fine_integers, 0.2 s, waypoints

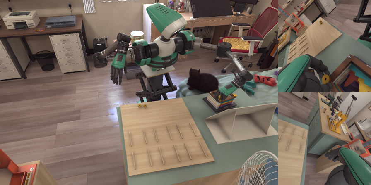R 326 -449 309, 0 0 -100, 76 -65 0, 96, tips 15 -12 123, 21 106 124, 4 106 125, -13 107 122, -28 104 102. L 580 162 101, 2 1 -100, 27 96 2, 16, tips 16 -32 124, 24 -63 125, 6 -64 125, -10 -43 56, -22 -42 51. Base. Camera 1133 -711 925, -68 32 -66, 42 91 0
32636,-44911,30894,-28521,-13127,-15,9600,1501,-1205,12306,2110,10566,12424,398,10633,12532,-1251,10669,12162,-2812,10437,10222,57999,16241,10126,4326,30922,229,1640,1598,-3200,12423,2419,-6282,12548,569,-6397,12503,-1035,-4296,5559,-2210,-4169,5060,0,0,0

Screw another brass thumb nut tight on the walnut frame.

32693,-44921,30877,-28514,-13128,-10,9600,1492,-1200,12307,2112,10562,12425,393,10631,12533,-1256,10666,12164,-2815,10434,10224,58083,16175,10189,11868,29058,119,192,1571,-4409,12098,2299,-5625,12302,556,-5750,12246,-1057,-4324,5550,-2168,-4168,5050,2,7,0
